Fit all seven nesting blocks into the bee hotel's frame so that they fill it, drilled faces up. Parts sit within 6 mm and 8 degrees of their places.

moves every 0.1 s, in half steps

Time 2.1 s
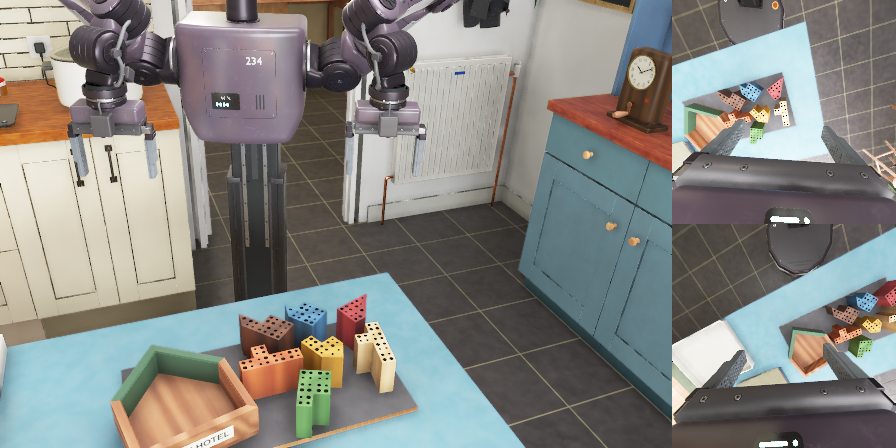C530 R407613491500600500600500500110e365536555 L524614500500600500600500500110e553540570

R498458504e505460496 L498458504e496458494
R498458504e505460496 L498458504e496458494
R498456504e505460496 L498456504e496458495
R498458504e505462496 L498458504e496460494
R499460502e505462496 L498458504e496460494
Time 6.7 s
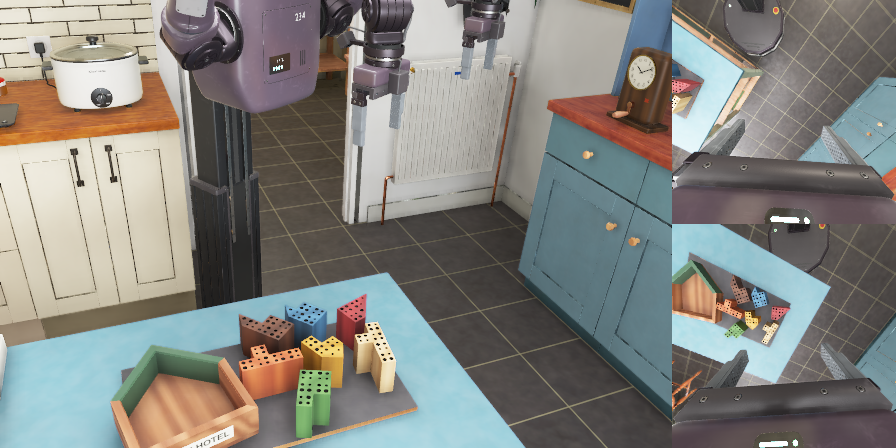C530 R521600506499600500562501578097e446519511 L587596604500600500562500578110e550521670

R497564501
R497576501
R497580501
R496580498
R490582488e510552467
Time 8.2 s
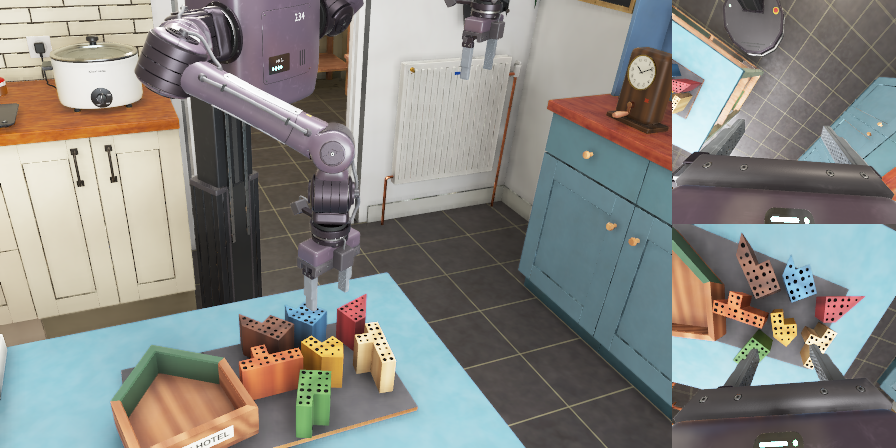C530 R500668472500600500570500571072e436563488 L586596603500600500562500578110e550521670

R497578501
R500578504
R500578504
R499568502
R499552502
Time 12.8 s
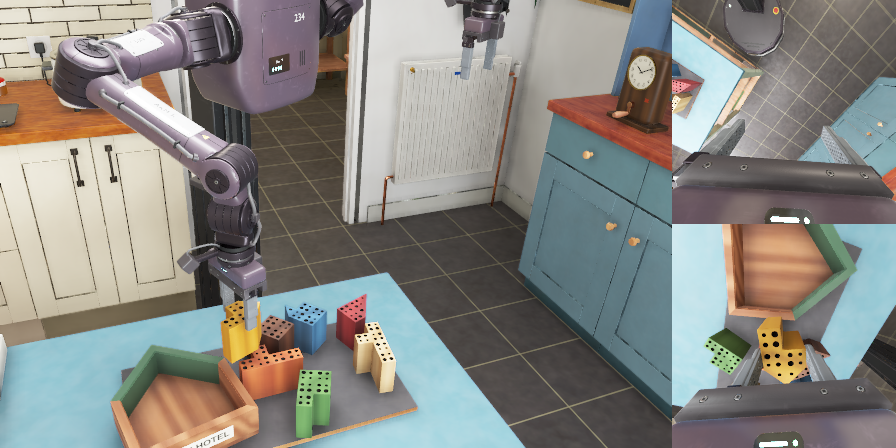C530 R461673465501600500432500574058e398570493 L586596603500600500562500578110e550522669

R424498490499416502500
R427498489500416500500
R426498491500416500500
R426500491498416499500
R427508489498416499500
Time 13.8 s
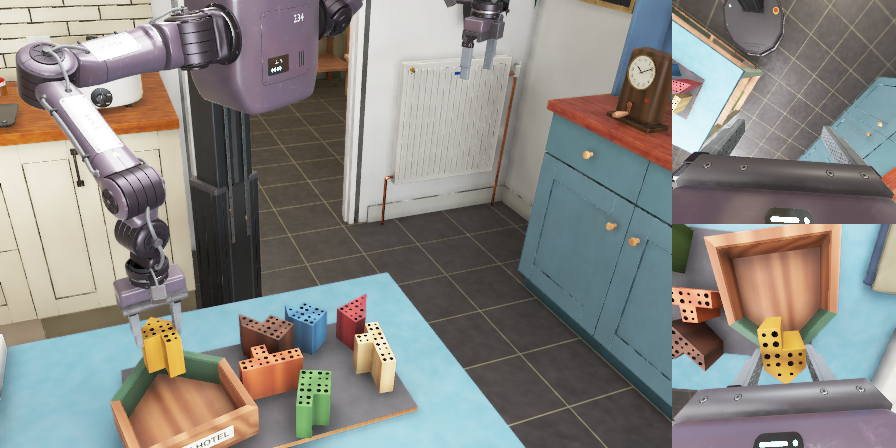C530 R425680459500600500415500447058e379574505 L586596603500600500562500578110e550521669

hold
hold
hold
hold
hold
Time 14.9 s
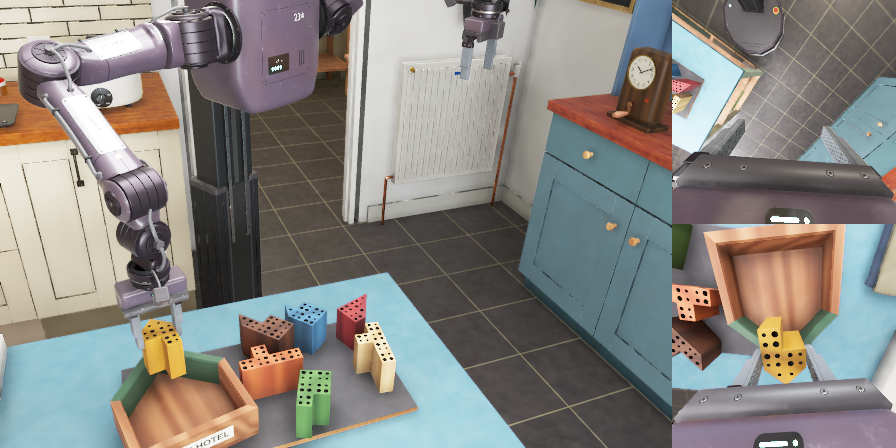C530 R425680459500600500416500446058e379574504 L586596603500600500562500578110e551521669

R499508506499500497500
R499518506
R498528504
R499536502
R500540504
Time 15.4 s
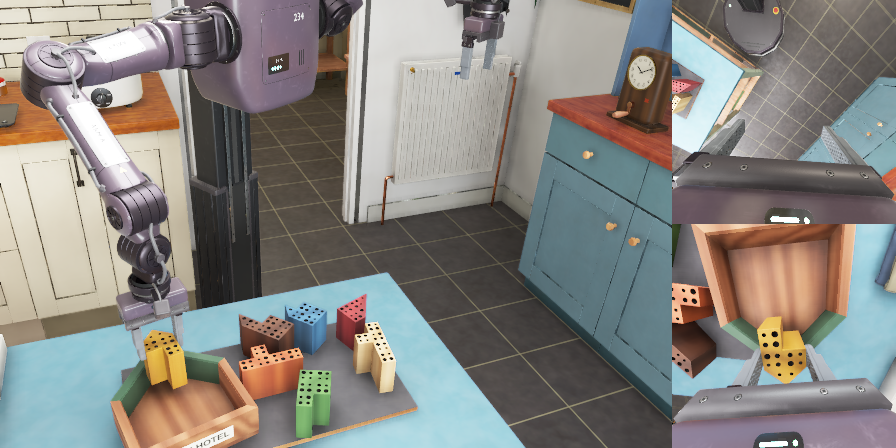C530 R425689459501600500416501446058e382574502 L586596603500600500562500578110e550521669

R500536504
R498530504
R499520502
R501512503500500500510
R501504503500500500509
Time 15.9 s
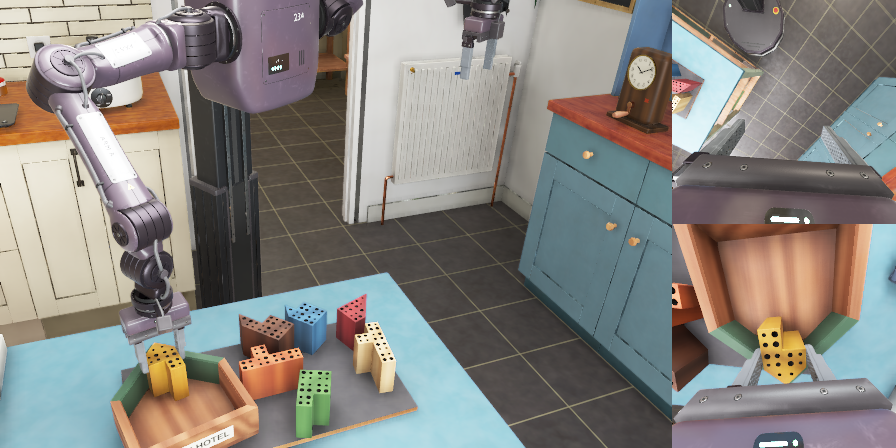C530 R425695459501600500416501446058e386574499 L586596603500600500562500578110e550521669

hold
hold
hold
hold
R498496504
hold
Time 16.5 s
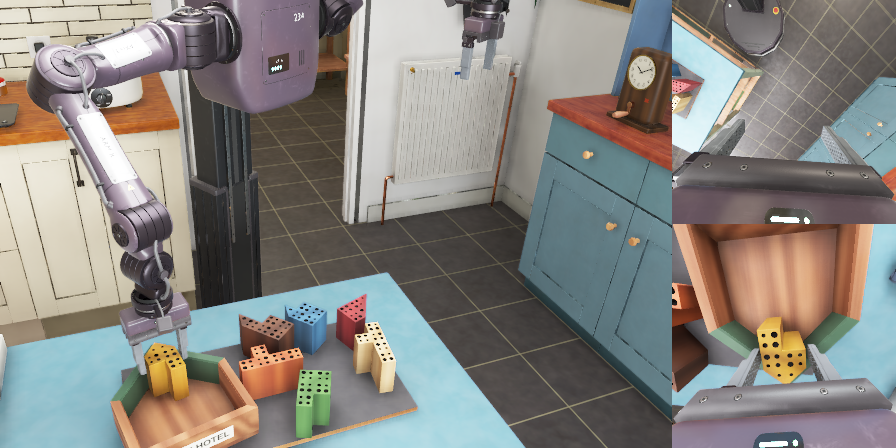C530 R425695459501600500416501446067e386574499 L586596603500600500562500578110e550521669

hold
hold
hold
R501484503
R501468503
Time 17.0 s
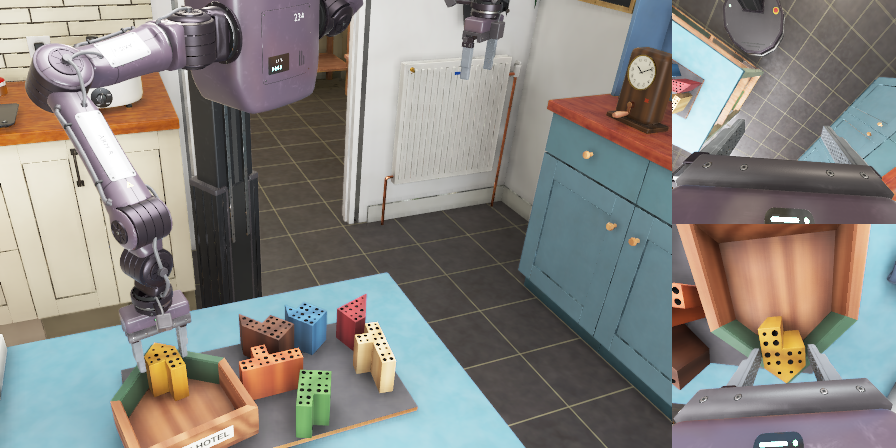C530 R425693459501600500416501446067e386574499 L586596603500600500562500578110e550521669

R504456505499498502500
R514452512499496502506
R540466523500492500500
R565486536500488500500
R587498545500484500500
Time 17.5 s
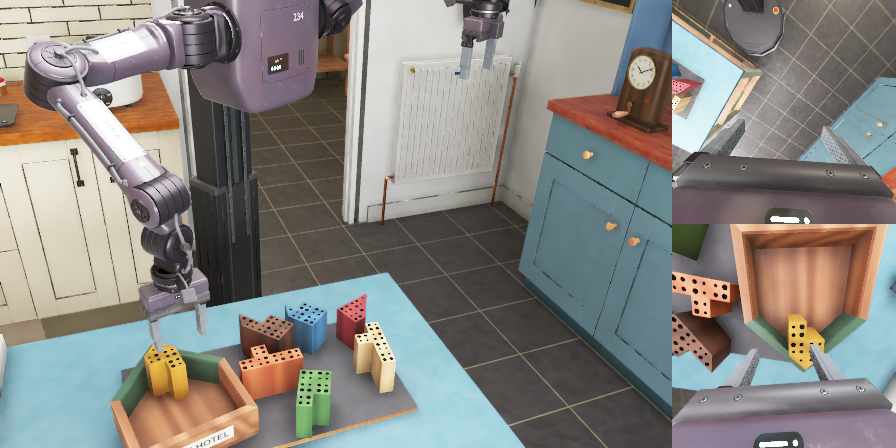C530 R436686465500600500420500440073e384574501 L586596603500600500562500578110e551521669

R598500550500480500500
R599498553500480500500
R597498552500480500500
R599498553500480500500
R598498555500480500500
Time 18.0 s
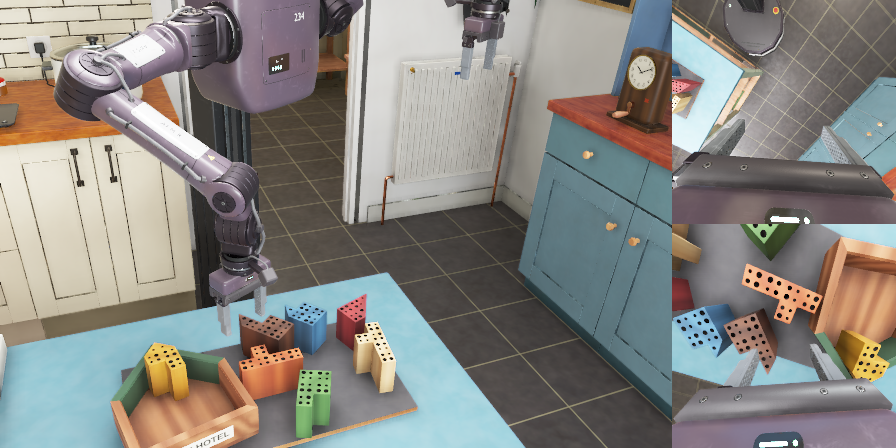C530 R463686479500600500433500426073e400574492 L586596603500600500562500578110e550521669

R597498552500482500500
R598498550500482500500
R598504550500480500500
R592510549500482500500e599508490
R572518539501486498500
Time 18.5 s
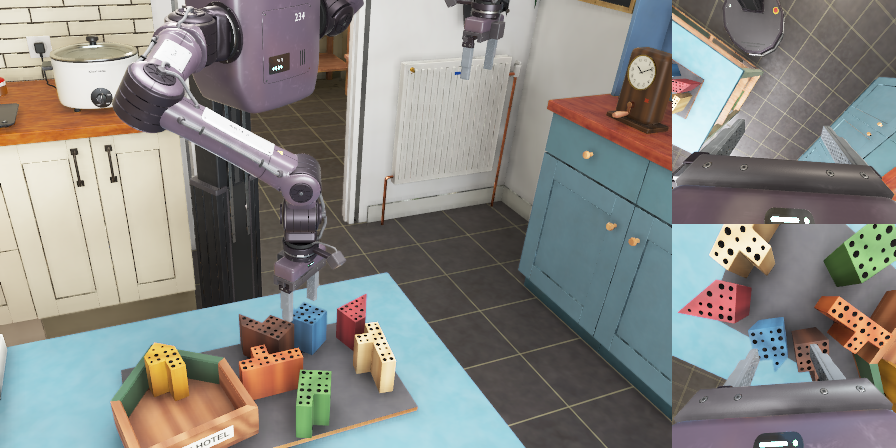C530 R489687493500600500447500415073e425577487 L587596603500600500562500578110e550521669

R549522527501490498500
R522520514
R506510505
R497504501
hold
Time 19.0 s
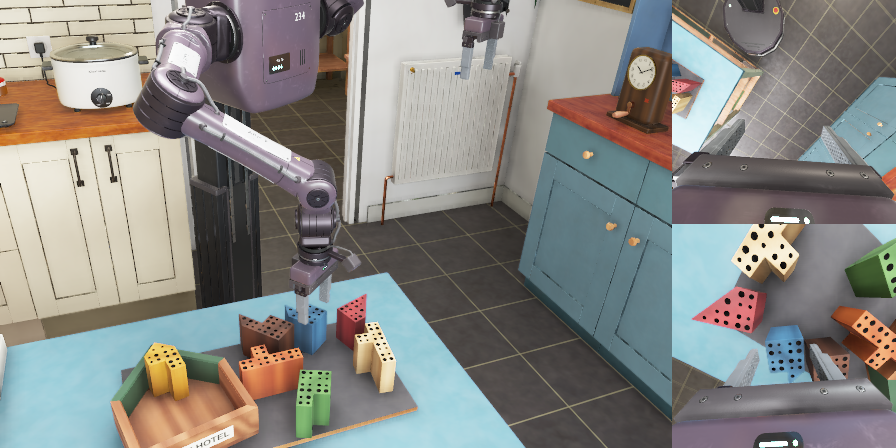C530 R494691495500600500450500414073e433579488 L586596603500600500562500578110e550521670

hold
hold
hold
hold
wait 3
R498510499500498500500
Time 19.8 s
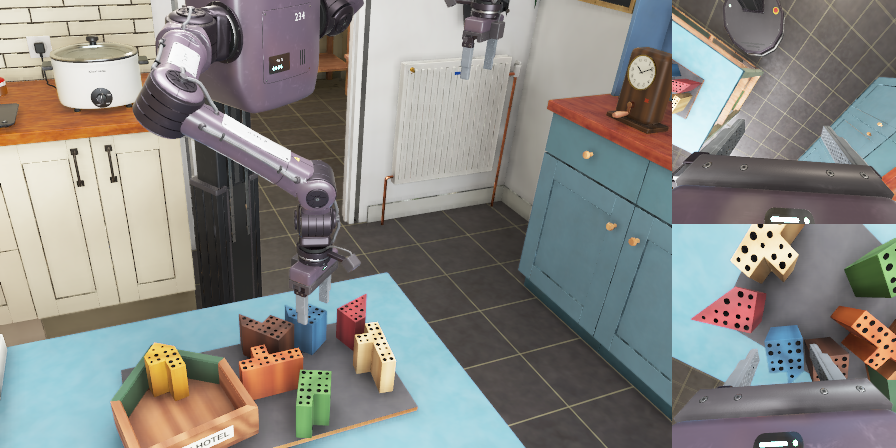C530 R494691495500600500450500414073e433579487 L587596603500600500562500578110e550521670

R498520499
R497528501
R497528501500500500474
R497520501
R499508502
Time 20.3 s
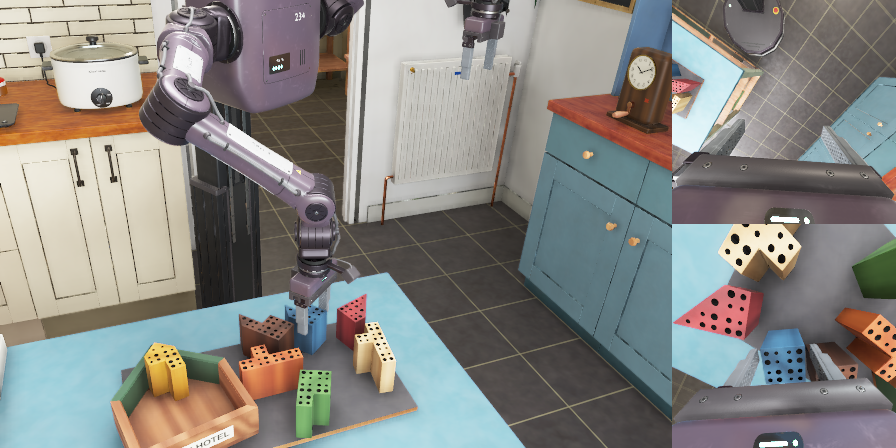C530 R494698495500600501450501413071e435582488 L587596603500600500562500578110e550521670

hold
hold
hold
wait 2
R497486501
R497470501
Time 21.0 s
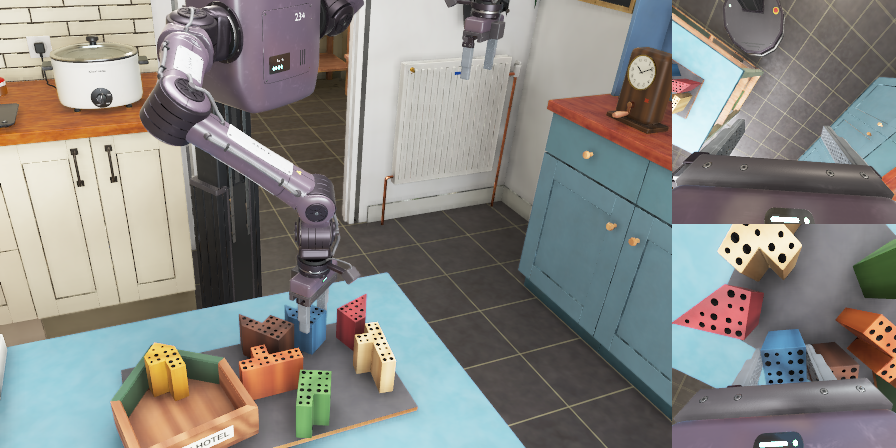C530 R494698495500600500450500413058e435582488 L587596603500600500562500578110e550521670

R499440502
R499414502
R497400501
R493406496e477460497
R475430483500504500500e470468498
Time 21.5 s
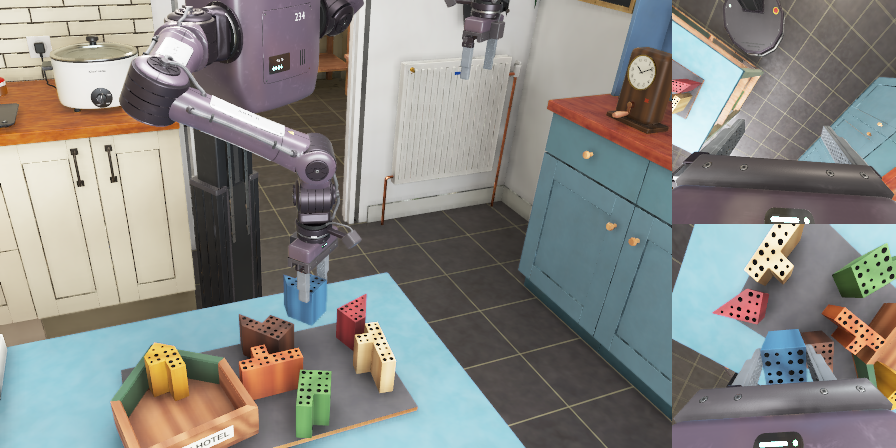C530 R494678495501600500450501413058e427573487 L587596603500600500562500578110e550521670

R454458467499510502500
R433482452500514500500
R416494441500516500500
R410498435500518500500
R410498435500518500500
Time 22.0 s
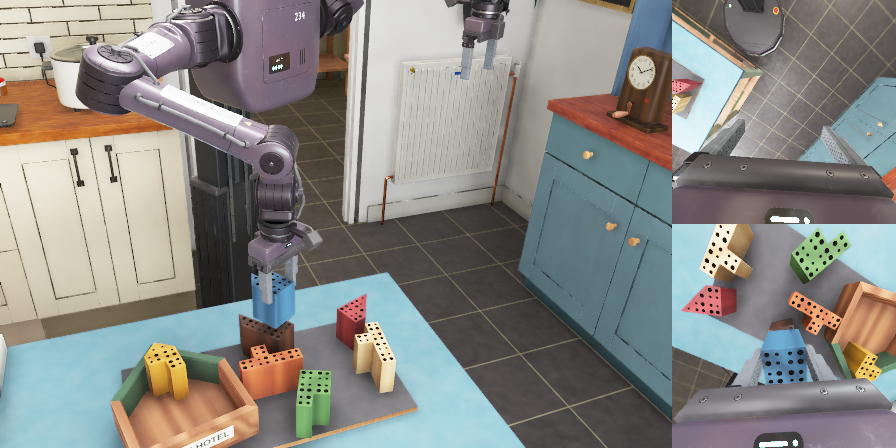C530 R478671482500600500441500419058e408571489 L587596603500600500562500578110e551521670

R410498435500518500500
R411498436499518502500
R411498436499518502500
R410498434500518500500
R410498435500518500500
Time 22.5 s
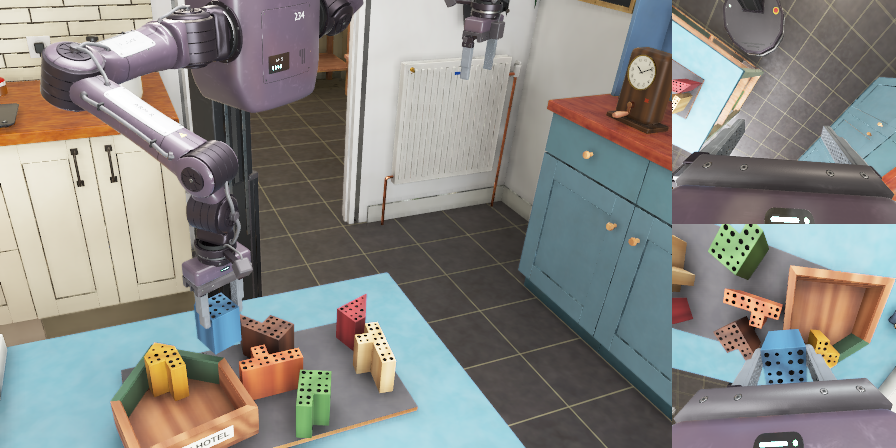C530 R451671461500600501427501432058e392572496 L586596603500600500562500578110e551521669

R411498436499518502500
R413498437499518502500
R418502442500516500500
R437508456500512500500
R458514472499508502500
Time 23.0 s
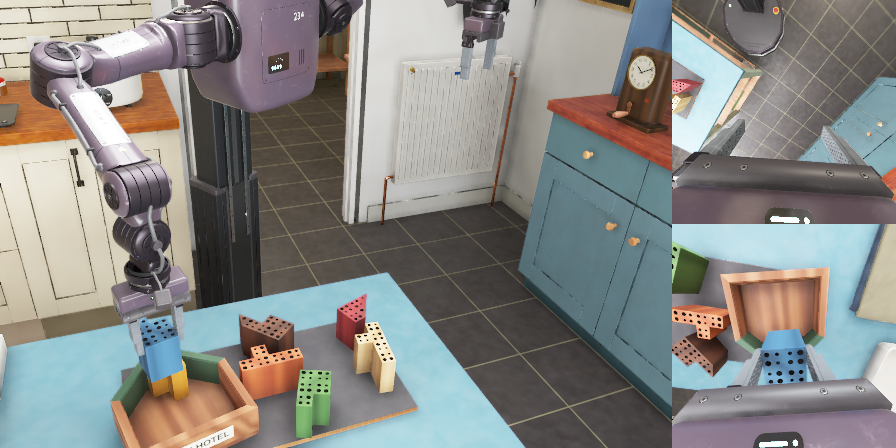C530 R430672446500600501417501444058e387572498 L586596603500600500562500578110e551521669

R481514488
R496508500498502499500
hold
R498498504500500500500
hold
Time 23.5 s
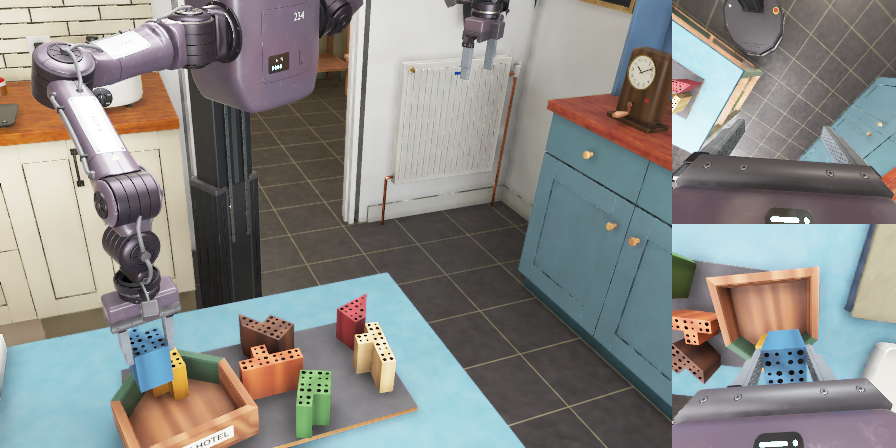C530 R426675443500600500416500446058e388573498 L587596603500600500562500578110e551521669

hold
hold
hold
R503496504
R504494506
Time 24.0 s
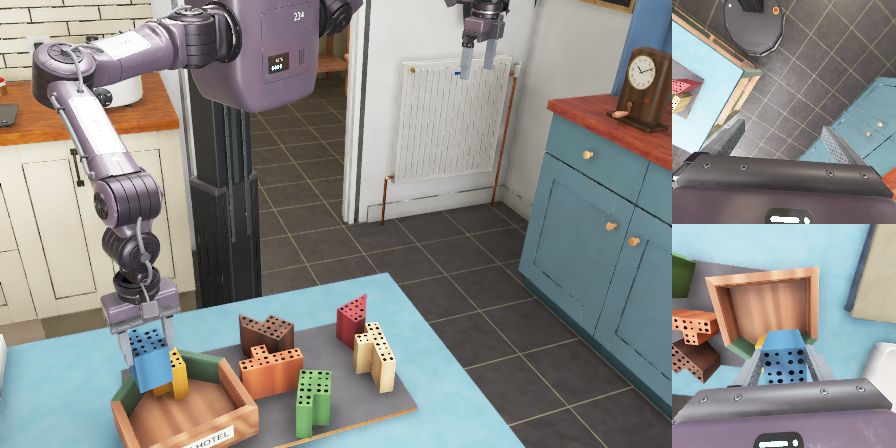C530 R426675443500600501416500446058e388573498 L586596603500600500562500578110e551521669

hold
hold
hold
R499504502
R498512504499500502500
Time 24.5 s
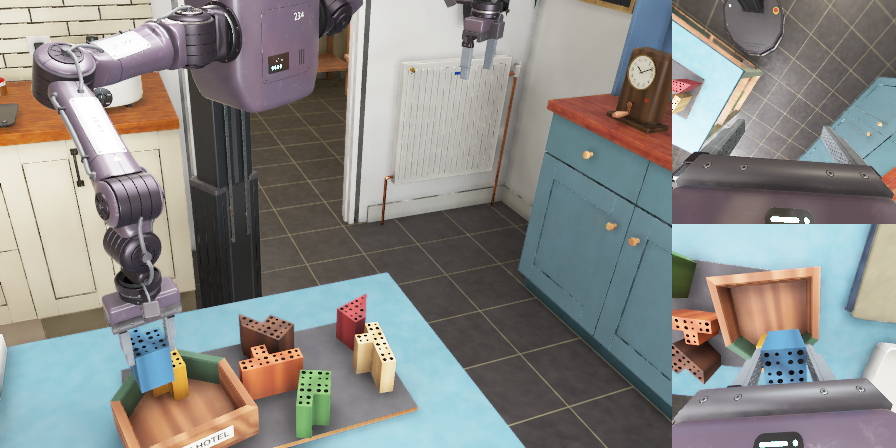C530 R426676443500600501416500446058e388573498 L586596603500600500562500578110e551521669

R497526505
R499540506
R500552504
R501558503
R500554504
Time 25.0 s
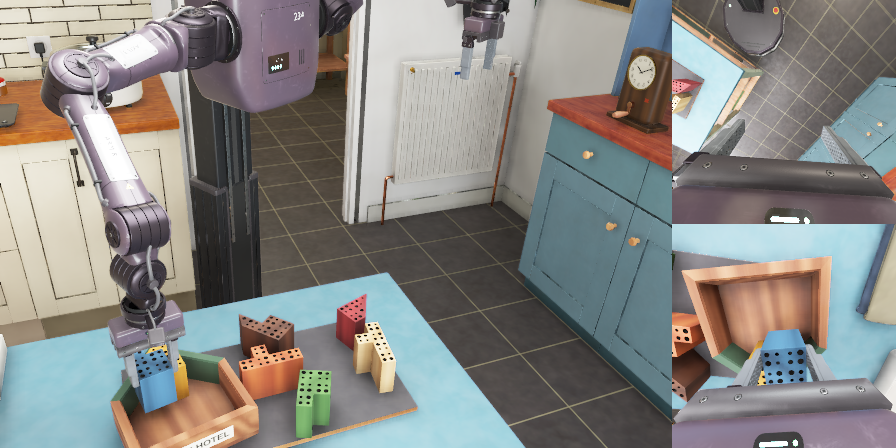C530 R426689443499600501416500446058e393575495 L586596603500600500562500578110e551521669

R500544504
R498530504
R498516504498500499510
R498504504498500499509
R501498503500500500500
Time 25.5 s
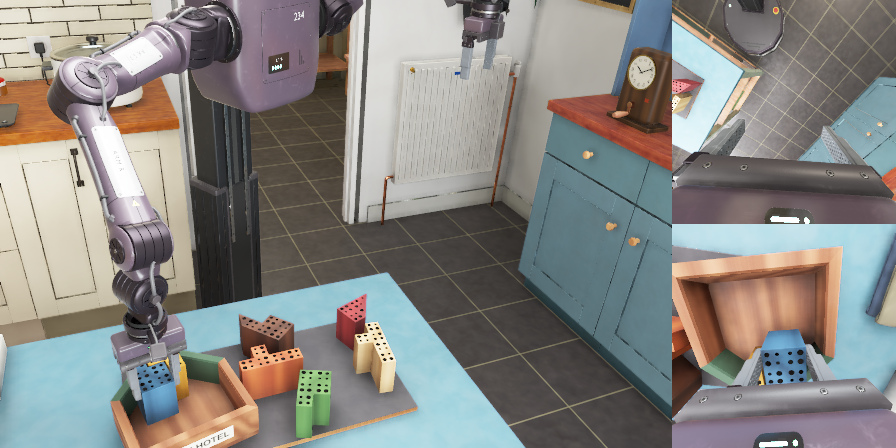C530 R426696444500600500416500446058e397578494 L586596603500600500562500578110e551521670

hold
hold
hold
hold
hold
R498482504
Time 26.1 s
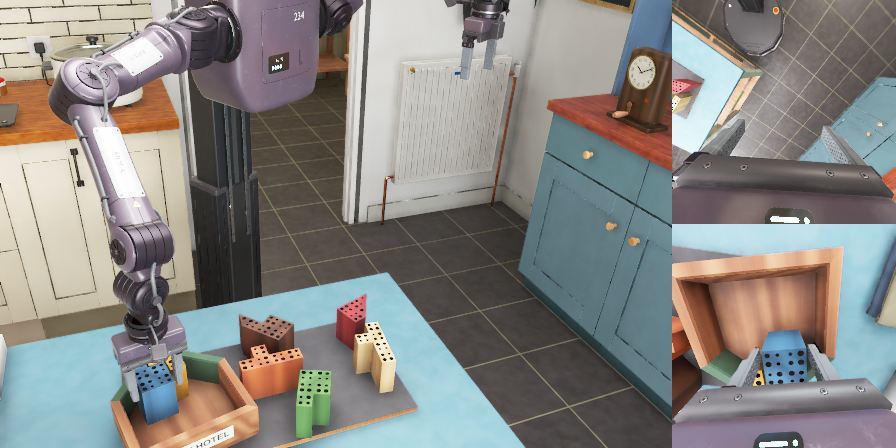C530 R427696443499600500416500446067e397578493 L586596603500600500562500578110e551521669

R498468504
R502454505
R510450512500498500506
R529466531500490500500
R549486550500484500500
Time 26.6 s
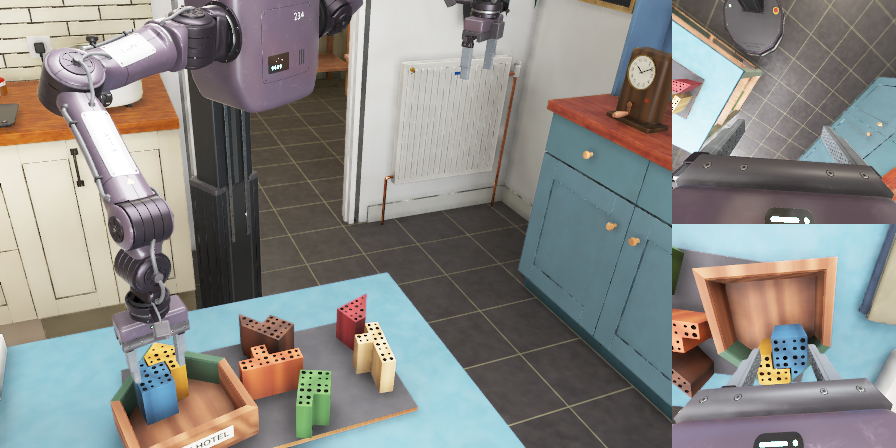C530 R429686446500600500418500443067e392575496 L586596603500600500562500578110e551521669

R567496566500478500500
R576498575500476500500
R579498579500474500500
R580498580500474500500e532500482
R580498580500474500500
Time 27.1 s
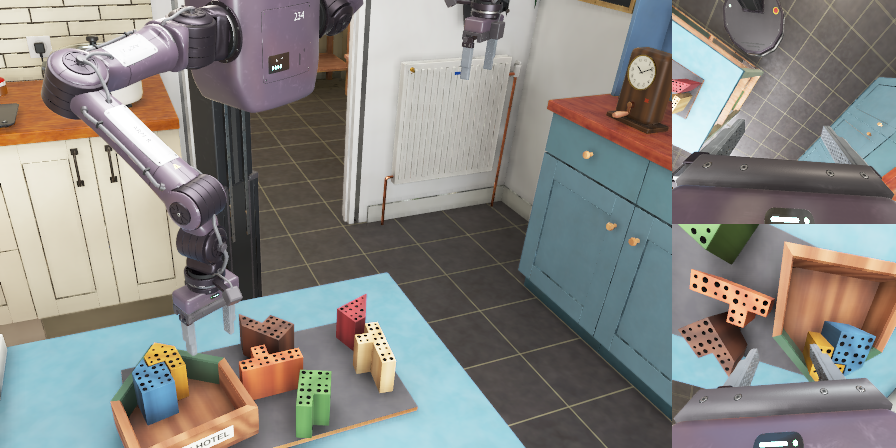C530 R449686466499600500433500426073e394575494 L586596603500600500562500578110e551521669

R581498578501474498500
R577504578501476498500
R571510572500478500500
R554520557500482500500
R535524536500488500500
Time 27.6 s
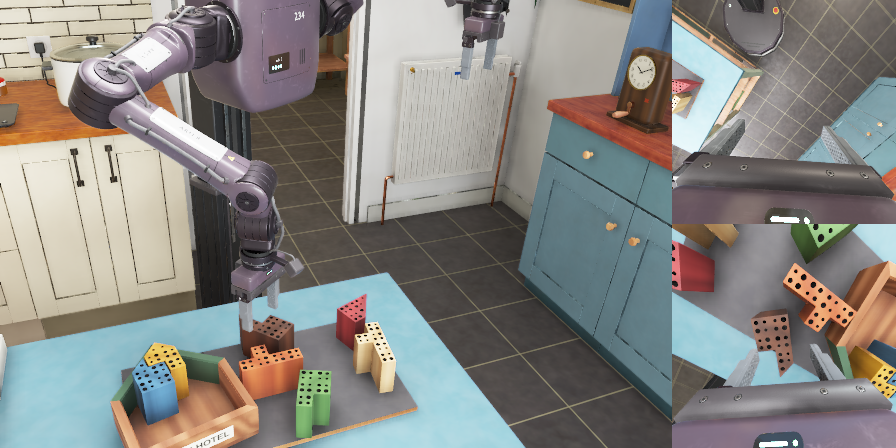C530 R469688485500600500450500413073e407577490 L587596603500600500562500578110e551521669

R516520517501494498500
R504510506
R496504503
R497500501
hold
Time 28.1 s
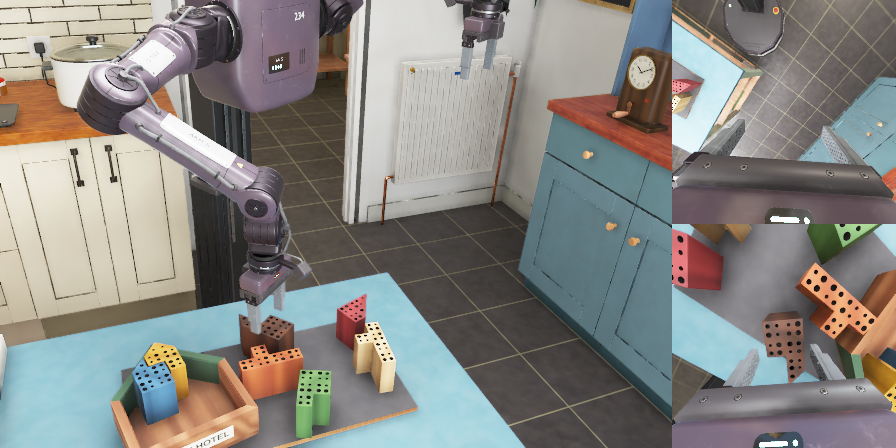C530 R471691487500600500453500412073e410579489 L586596603500600500562500578110e551521670

hold
hold
hold
hold
R497498501
hold
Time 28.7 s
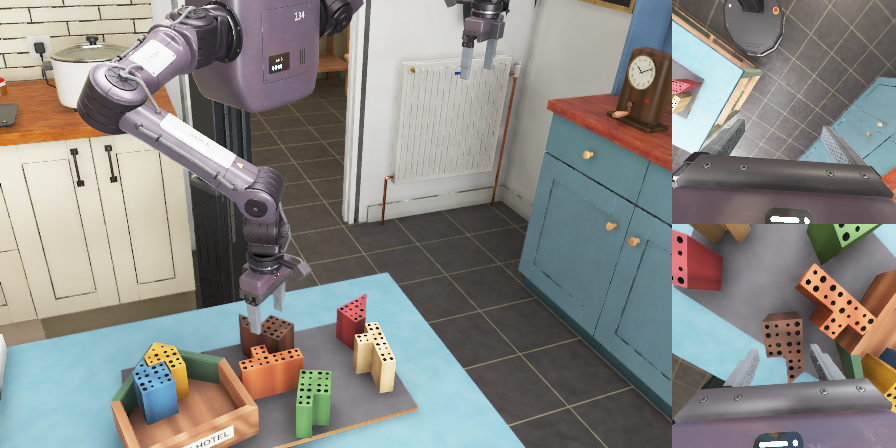C530 R471691487500600500453500412073e410579489 L586596603500600500562500578110e551521669

hold
hold
R500510500
R502520501e522506496
R499528502e525504495
R500528500500500500474e520508497
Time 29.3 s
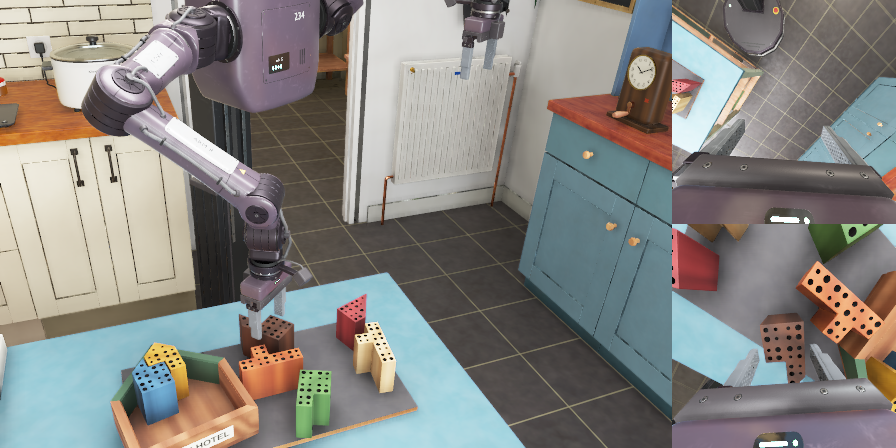C530 R471696487500600500453500412073e412579489 L587596603500600500562500578110e551521669

R499520502
R498508504
hold
R499500502
hold
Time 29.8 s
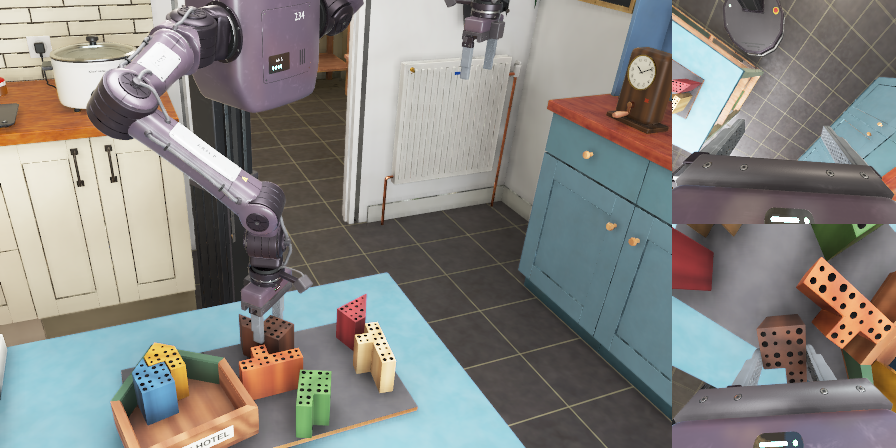C530 R471698487500600501453500412058e414581489 L586596603500600500562500578110e551521670

hold
hold
hold
R499486502
R499470502
R499440502
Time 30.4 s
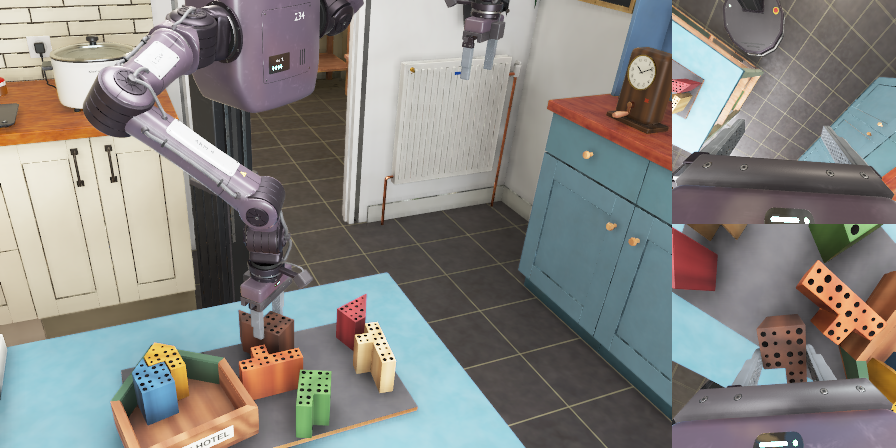C530 R471694487500600501453501412058e412580489 L587596603500600500562500578110e551521669

R497412501
R492400494500502500500
R481406484500504500500
R462430460500510500500
R444458438500518500500
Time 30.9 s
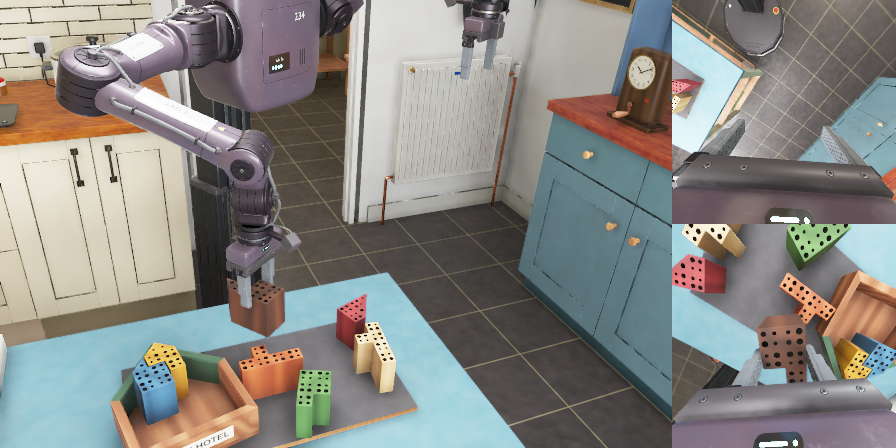C530 R466672480501600500448501415058e400573492 L587596603500600500562500578110e551521670

R431480424500522500500
R427494419500522500500
R425498419500522500500
R425498419499522502500
R427498419499524502500
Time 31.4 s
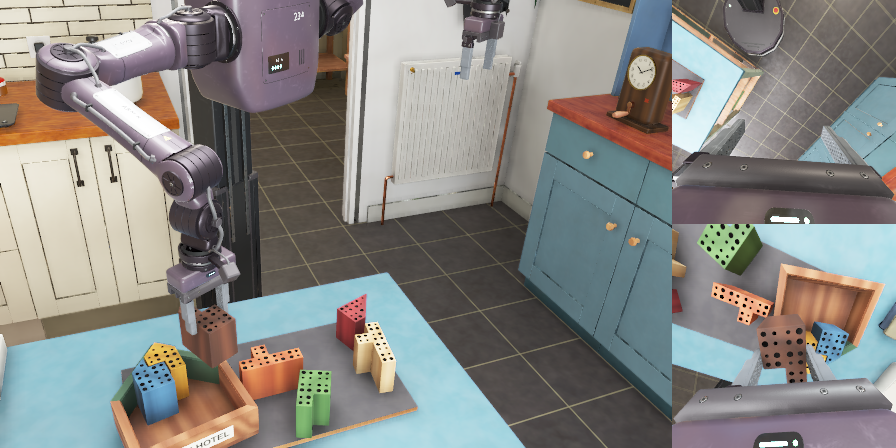C530 R448671460500600501432501426058e390572497 L586596603500600500562500578110e551521669

R429496420498524499500
R429498420498522499500
R428502422499522502500
R435508430499520502500e529500483
R448514444498516499500e532500482
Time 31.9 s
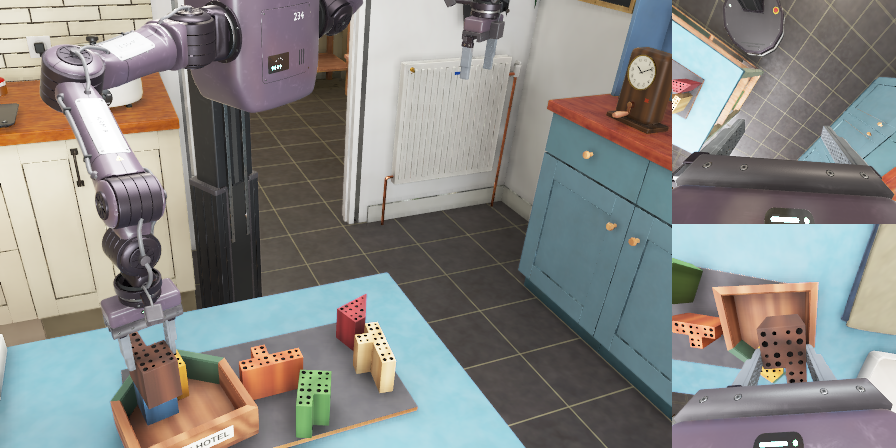C530 R427673436501600501417501444058e393573495 L586596603500600500562500578110e551521669

R469510464498510499500
R486508488
R496502500
hold
hold
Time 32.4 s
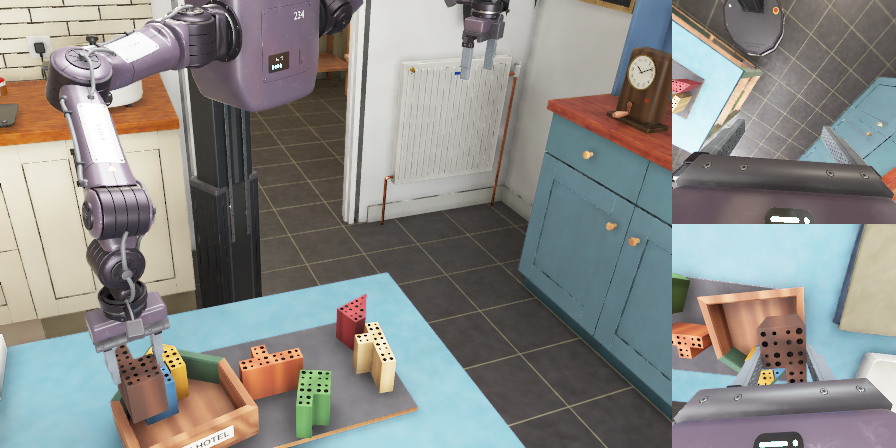C530 R424675432501600501416501446058e396573494 L586596603500600500562500578110e551521670

hold
hold
hold
hold
R502496505
hold
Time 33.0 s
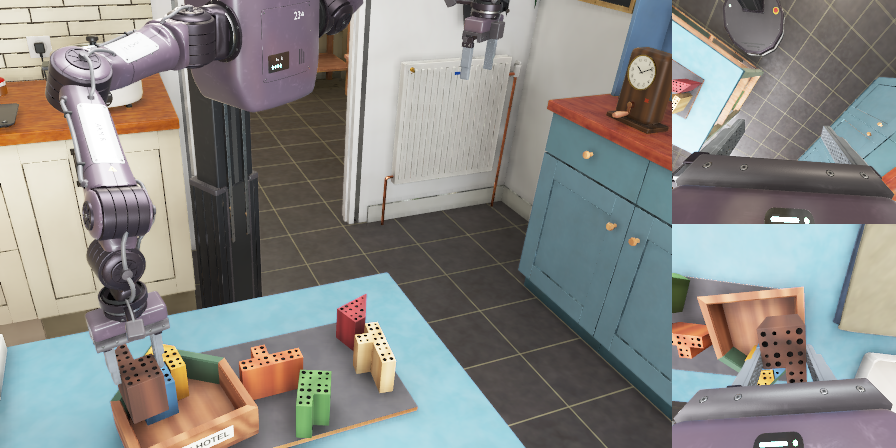C530 R424675432501600501416501446058e396573494 L586596603500600500562500578110e551521670

hold
hold
R498502504
R498510504499502502500
R499526506
R502540505
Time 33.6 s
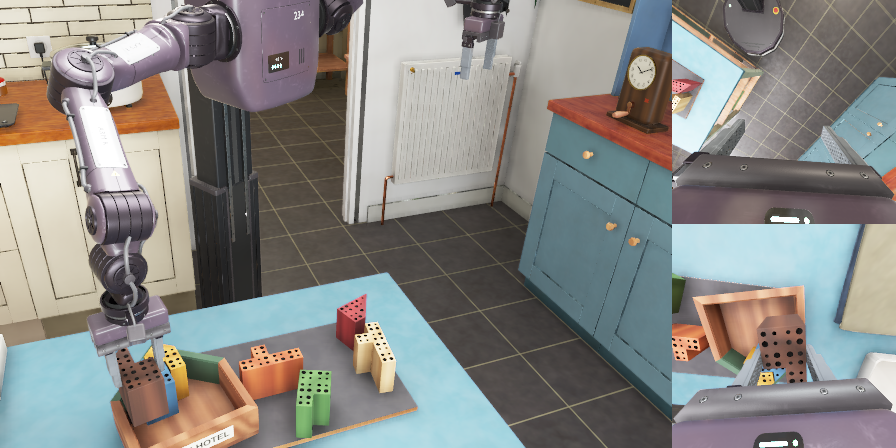C530 R424678433500600501415500447058e397574493 L586596603500600500562500578110e551521670

R502552505
R500556504
R500554504
R501544503
R499528502
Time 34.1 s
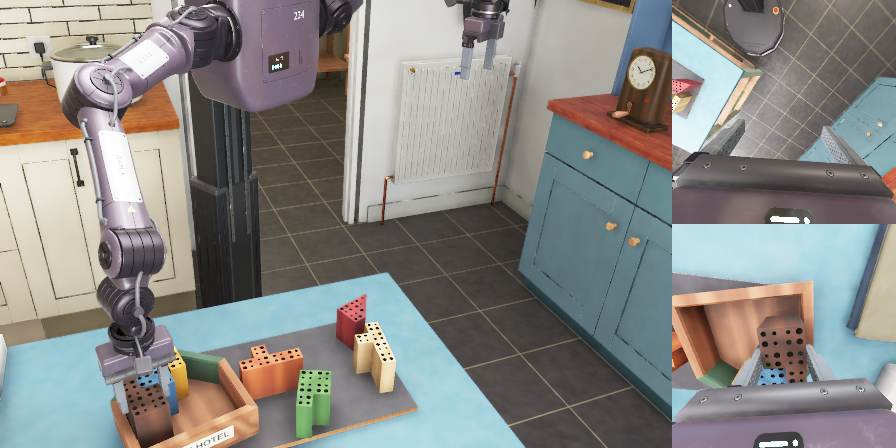C530 R425693433500600501415501447058e404580491 L586596603500600500562500578110e551521670

R498514504498500499510
R500504504498500499509
hold
hold
hold
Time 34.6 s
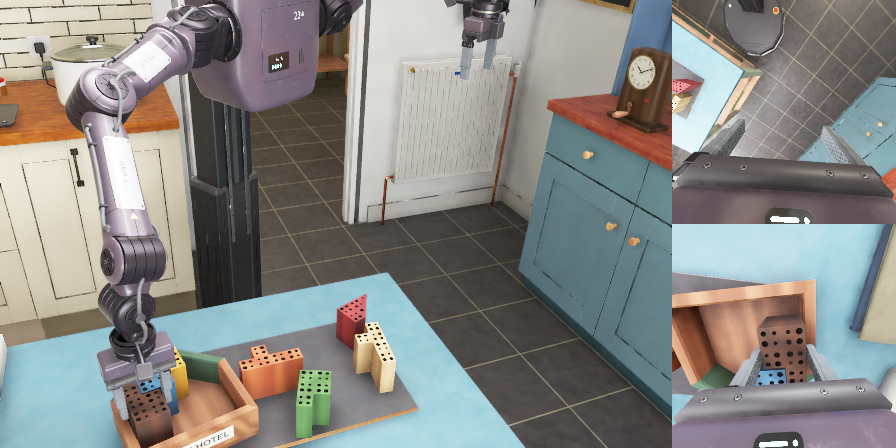C530 R424696433500600500415500447067e404581491 L586596603500600500562500578110e551521670

hold
hold
hold
R501484503
R503468504
R512454508
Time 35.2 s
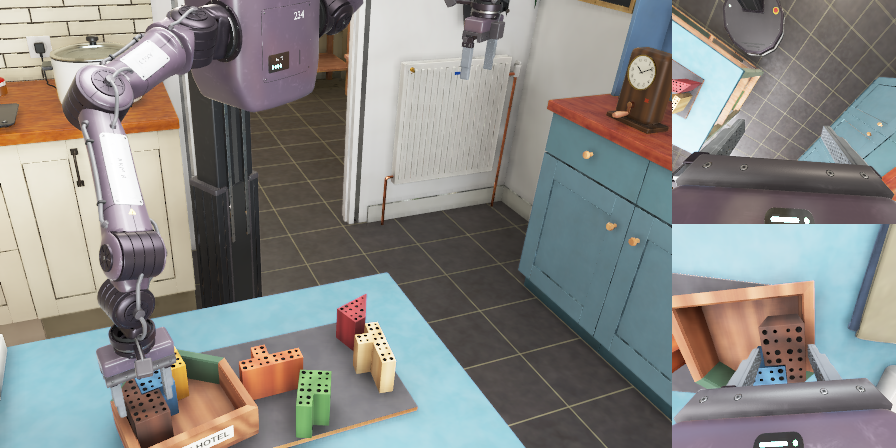C530 R425693433500600500415500447067e403580492 L586596603500600500562500578110e551521670

R528450516500502500506
R557466529500506500500
R580486541500508500500
R595496547500508500500
R600498547502510501500e538502488
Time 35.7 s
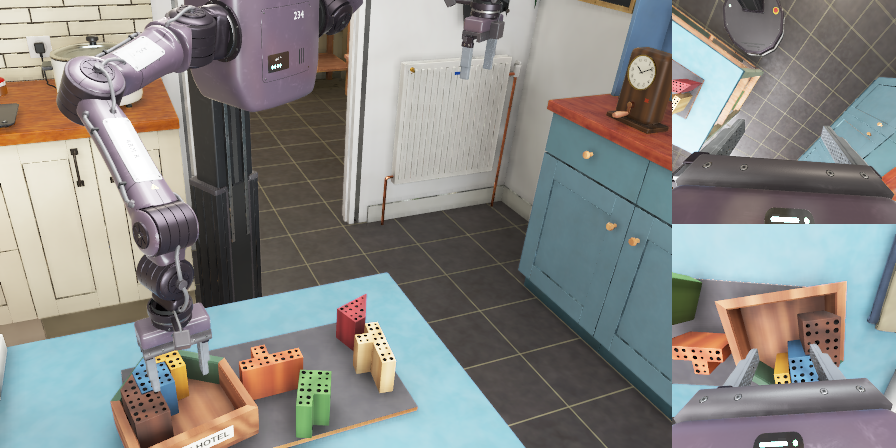C530 R439686440501600500413500451073e402577492 L586596603500600500562500578110e551521669

R600498550502510501500e549500483
R600498550500510500500
R599498549500510500500
R600498551500508500500
R600498550500508500500
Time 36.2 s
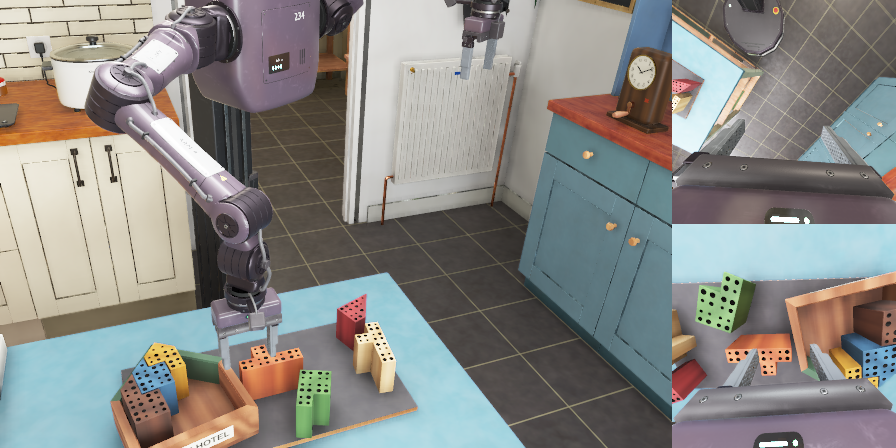C530 R469686454500600500408500460073e415578488 L586596603500600500562500578110e551521670

R600498550500510500500
R601498548500510500500
R601498548500510500500
R599498549500510500500
R599498549498510499500e587510511
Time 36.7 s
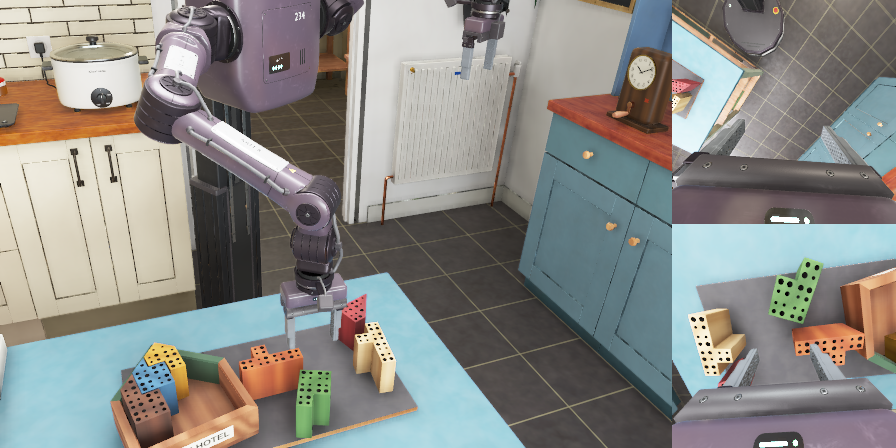C530 R497686467500600500405500469073e434582488 L587596603500600500562500578110e551521670

R599502549498508499500e595510517
R595508547500508500500
R580518541500508500500
R563522530500506500500
R534518517
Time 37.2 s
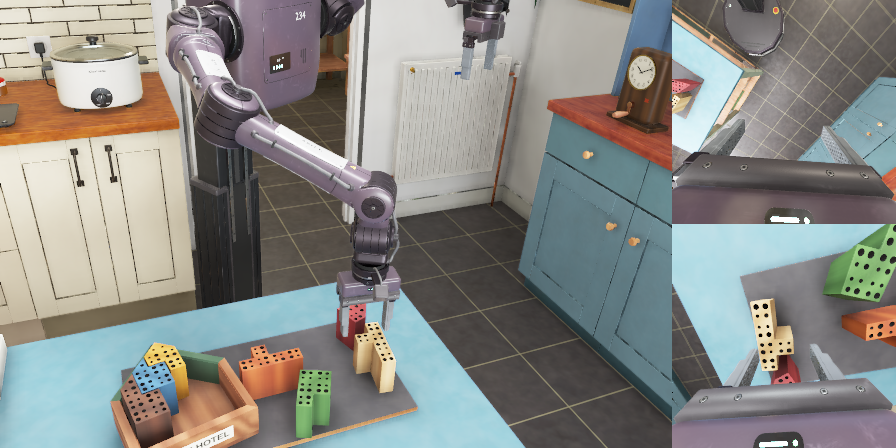C530 R519689478499600500403499476073e456587495 L587596603500600500562500578110e551521670

R510510507499502497500
R497504501
R496500500
hold
hold
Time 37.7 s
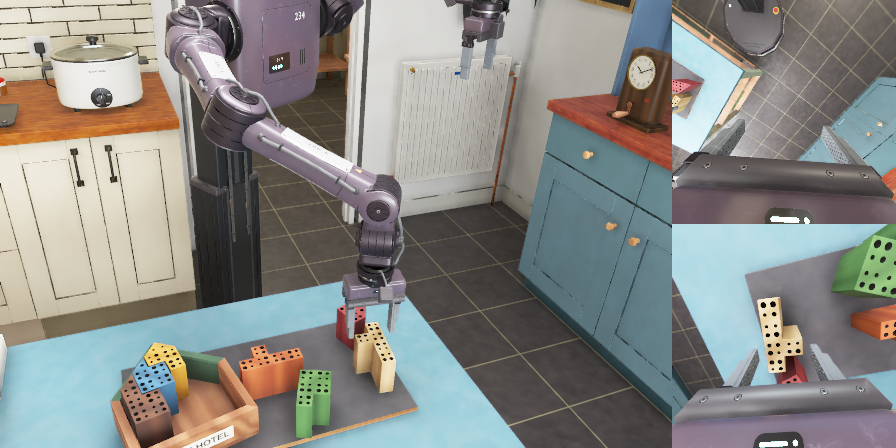C530 R522691479500600500403500477073e458588496 L586596603500600500562500578110e551521670

hold
hold
R496498500
R494498499
hold
